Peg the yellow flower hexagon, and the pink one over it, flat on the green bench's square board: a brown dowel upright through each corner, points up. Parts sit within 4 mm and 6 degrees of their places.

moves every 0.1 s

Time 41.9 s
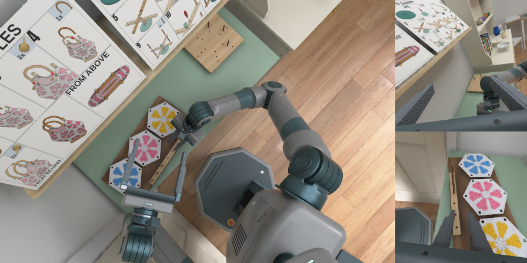C587 R470777248456579457431501572029e576761299 L474683250520529593592527472128e445746177

R474500449500479501500e444505483
R479499459500483500500e455501486
R485499469500487500500e466500489
R492499482
R497499491
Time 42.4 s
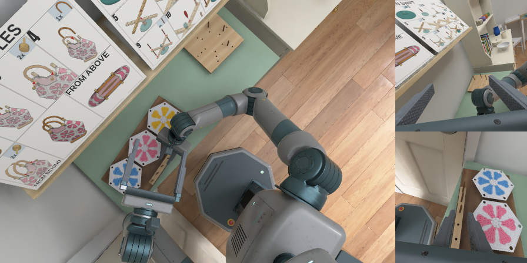C587 R462777234465579449418501557029e558762294 L474683250520529593592527472128e445746177

hold
hold
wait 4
R501500500
hold
hold
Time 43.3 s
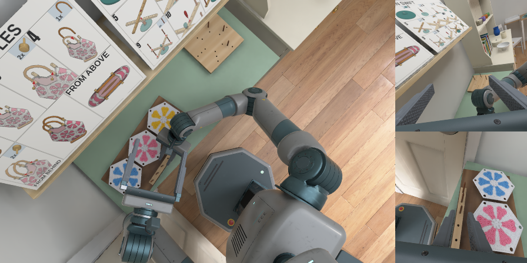C587 R462778234465578449417500556029e557762293 L474683250520529593592527472128e445746177

hold
R497507494500499500500
R493515488
R490522482
R489525481
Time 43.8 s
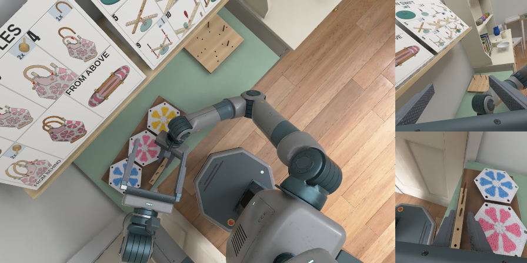C587 R460783230466578448417501556029e556763291 L474683250520529593592527472128e445746177

R490523482500499501500
R491519485
R495512490
hold
hold
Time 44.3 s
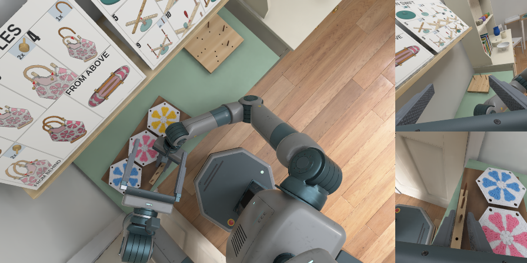C587 R457789225466578448416500555029e555766286 L474683250520529593592527472128e445746177

hold
hold
R501500499500500500472
hold
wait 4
R500494500
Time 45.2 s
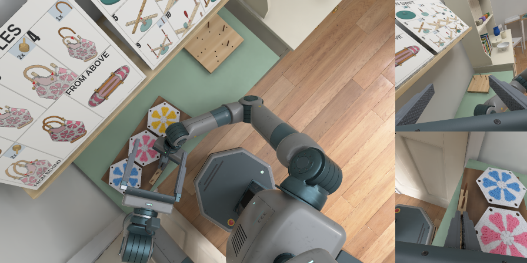C587 R457789225466578448416500555005e555766286 L474683250520529593592527472128e445746177

R500486500
R500475500501502500500
R500467500501505500500
R502466511500510500500e497496505
R506473529500515500500
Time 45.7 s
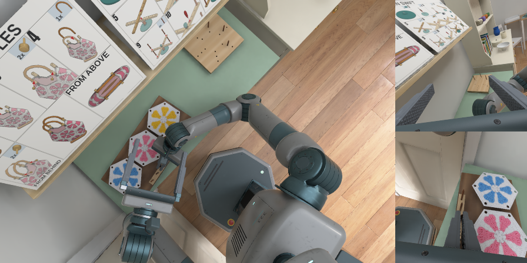C587 R457781226464579450418500558005e552764288 L474683250520529593592527472128e445746177

R511483548500519500500
R515491561500521500500
R516496567500522500500
R517499569500522500500e548495518
R517499569500522501500
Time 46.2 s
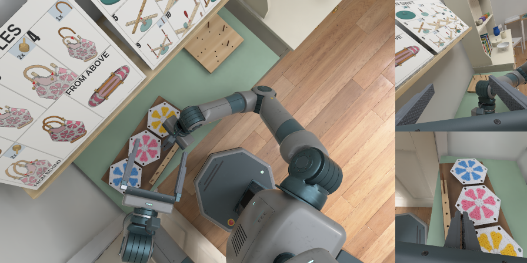C587 R463776251450578463440500580005e568762296 L474683250520529593592527472128e445746177

R517500569501522500500
R517499570501522500500
R517499570501522500500
R518499570501522500500
R518499570500522500500e534491507
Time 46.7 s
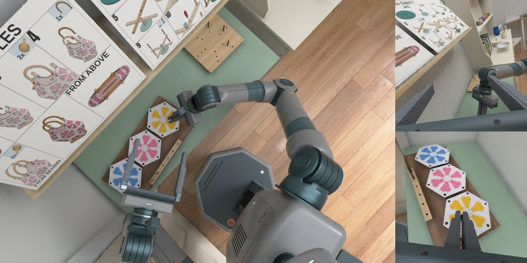C587 R470776280441578480468500595005e587758301 L474683250520529593592527472128e445746177

R519499570500522500500e531492505
R518499571501523500500
R519499570501523500500
R519499570501522500500
R519499570501522500500
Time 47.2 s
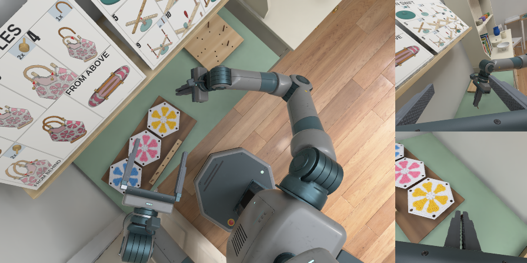C587 R479776310438578500500501600005e599754303 L474683250520529593592527472128e445746177

R520499570501522500500
R520499570501522500500
R520499570501522500500
R520498570501522500500e501497503
R521498570501523500500
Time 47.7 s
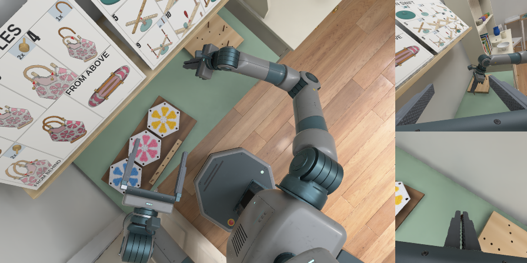C587 R487776340441578519531501595005e604751305 L474683250520529593592527472128e445746177

R521498570501523500500
R521498570501522500500
R521501567501522500500
R520506563501521500500
R516514549501517499500
